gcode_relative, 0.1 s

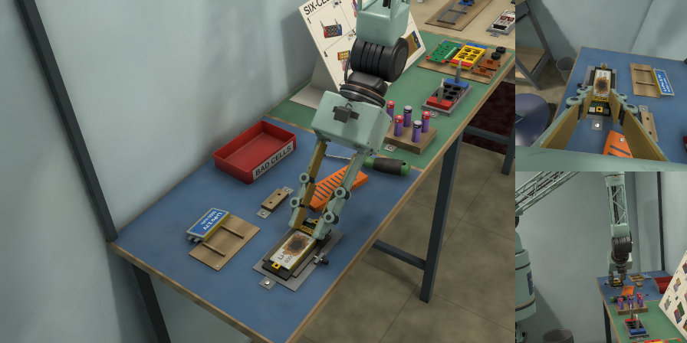R 607 0 41, -1 72 -69, 100 1 0, 40. Base. Camera 186 601 771, 52 -58 -63, -78 -61 -8

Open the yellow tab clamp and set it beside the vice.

G91 G1 X0.0 Y0.1 Z4.6 A0.0 B0.0 C0.0 S29.9
